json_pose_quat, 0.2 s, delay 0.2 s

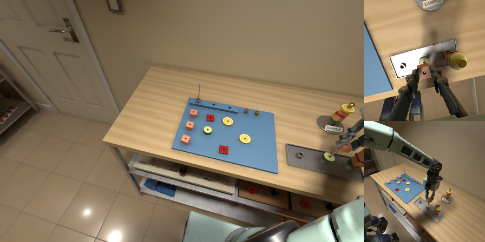R 452 -297 151, 0 0 -100, 2 -100 0, 30. Base. Camera -7 157 659, 60 18 -78, 28 -96 0
{"arm": {"position": [0.452, -0.297, 0.151], "rotation": [0.001, 1.000, 0.012, 0.000], "gripper": 0.030}, "base": [0.000, 0.000, 0.000]}

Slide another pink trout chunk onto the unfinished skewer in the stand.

{"arm": {"position": [0.452, -0.297, 0.098], "gripper": 0.028}}
